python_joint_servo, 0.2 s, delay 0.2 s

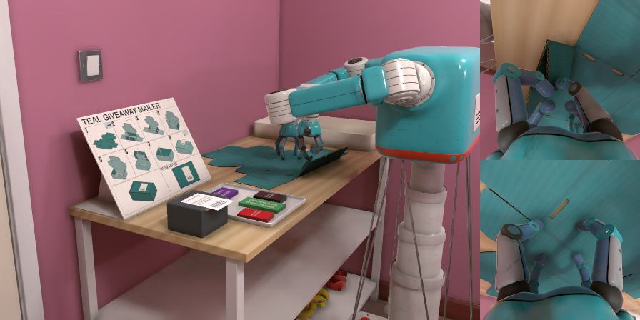R joints 80 28 -88 68 89 -71 -28, 529 -108 15, 0 1 -100, 11 99 1, 70, tips 0 -42 123, 42 0 123, 0 41 123, -42 0 123. L joints 72 28 -72 103 74 -91 -28, 385 50 65, 1 1 -100, 42 91 1, 5, tips 0 0 123, 20 0 91, 0 -19 91, -20 0 91. Torso joints 436. Base. Camera -304 1642 535, 50 -82 -27, -86 -52 0
right.servo_j([1.398, 0.483, -1.529, 1.181, 1.561, -1.242, -0.490])
right.gripper.move(0.070)
right.move_thumb(0.000, -0.042, 0.123)
right.move_index(0.042, 0.000, 0.123)
right.move_middle(0.000, 0.041, 0.123)
right.move_ring(-0.042, 0.000, 0.123)
left.servo_j([1.253, 0.487, -1.250, 1.798, 1.292, -1.591, -0.482])
left.gripper.move(0.005)
left.move_thumb(0.000, 0.000, 0.123)
left.move_index(0.020, 0.000, 0.091)
left.move_middle(0.000, -0.019, 0.091)
left.move_ring(-0.020, 0.000, 0.091)
torso.move(0.436)
base.move(0.000, 0.000, 0.000)

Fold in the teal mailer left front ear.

right.servo_j([1.376, 0.470, -1.539, 1.163, 1.552, -1.221, -0.500])
right.gripper.move(0.071)
right.move_thumb(0.000, -0.043, 0.123)
right.move_index(0.041, 0.000, 0.124)
right.move_ring(-0.043, 0.000, 0.124)
left.servo_j([1.252, 0.510, -1.226, 1.786, 1.307, -1.600, -0.435])
left.gripper.move(0.004)
left.move_thumb(0.000, -0.002, 0.123)
left.move_middle(0.000, -0.019, 0.092)
base.move(0.000, 0.000, 0.001)
